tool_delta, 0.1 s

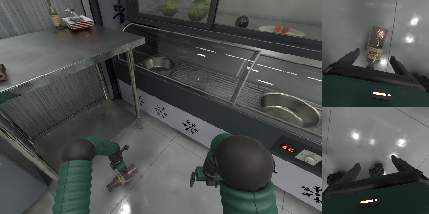R 212 775 281, 0 100 0, 100 0 -2, 110. L -252 943 422, 0 100 0, 67 0 -74, 107. Base. Camera 1067, 0 67 74, 100 0 0

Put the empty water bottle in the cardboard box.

R500500501500500500500 L500498547500499501500 B500500500
